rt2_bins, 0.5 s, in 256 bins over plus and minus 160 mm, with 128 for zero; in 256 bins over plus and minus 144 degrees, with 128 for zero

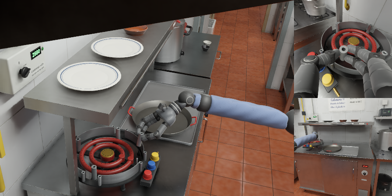R 1141 -525 165, 85 14 -51, 15 -99 -2, 12, tips 0 -18 176, 15 18 178, -15 15 177. Base. Camera 1601 566 1070, -34 -79 -51, -93 36 5

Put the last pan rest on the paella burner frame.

0 149 163 111 128 126 132 255 128 128 128 128 128 128 128 128 128 128 128 128
